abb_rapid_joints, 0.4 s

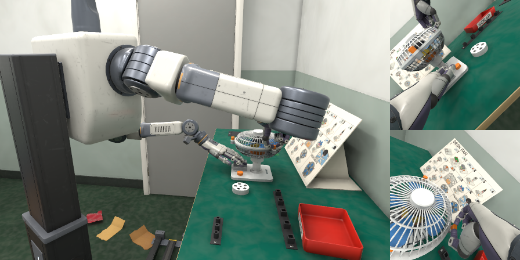R joints 56 68 -70 118 33 -78 83, 526 -350 1017, 6 -4 -100, 88 -47 7, 3, tips 17 34 107, 18 57 108, 6 45 63, -10 43 56, -22 41 51. L joints 35 9 -57 81 49 -48 -23, 510 -124 873, 8 -17 -98, -34 92 -19, 30, tips 56 -104 74, 27 -142 98, 5 -154 101, -17 -144 98, -40 -122 85. Torso joints 811. Base. Camera -334 -716 1356, 72 63 -29, 65 -76 -1
T_ROB_R: MoveAbsJ [55.9,68.3,-70.1,118.3,33.0,-77.6,82.6], vmax, fine, tool0;
T_ROB_R: g_MoveTo 2.5;
T_ROB_R: Set_thumb [17.3,33.5,106.9];
T_ROB_R: Set_index [18.4,56.8,108.4];
T_ROB_R: Set_middle [6.3,45.2,63.2];
T_ROB_R: Set_ring [-10.4,42.9,56.2];
T_ROB_R: Set_little [-22.0,41.3,50.9];
T_ROB_L: MoveAbsJ [34.6,8.6,-57.0,80.5,49.2,-48.1,-23.0], vmax, fine, tool0;
T_ROB_L: g_MoveTo 29.6;
T_ROB_L: Set_thumb [55.9,-103.6,74.5];
T_ROB_L: Set_index [27.3,-142.5,97.6];
T_ROB_L: Set_middle [4.8,-154.1,101.0];
T_ROB_L: Set_ring [-17.2,-143.9,98.2];
T_ROB_L: Set_little [-39.5,-122.5,85.0];
Set_torso [810.6];
Set_base [0.0,0.0,0.0];

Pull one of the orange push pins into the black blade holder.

T_ROB_R: MoveAbsJ [56.7,68.3,-69.4,118.1,34.1,-78.1,81.7], vmax, fine, tool0;
T_ROB_R: g_MoveTo 0.0;
T_ROB_R: Set_thumb [19.1,47.8,98.3];
T_ROB_R: Set_index [21.1,43.1,99.3];
T_ROB_R: Set_ring [-10.6,43.0,56.1];
T_ROB_R: Set_little [-21.3,40.9,51.5];
T_ROB_L: MoveAbsJ [35.9,7.1,-58.5,76.7,47.9,-52.1,-21.7], vmax, fine, tool0;
T_ROB_L: g_MoveTo 15.1;
T_ROB_L: Set_thumb [56.0,-103.6,74.5];
T_ROB_L: Set_index [26.3,-136.8,103.6];
T_ROB_L: Set_middle [4.8,-126.1,122.9];
T_ROB_L: Set_ring [-17.0,-141.4,101.5];
T_ROB_L: Set_little [-39.8,-123.3,85.3];
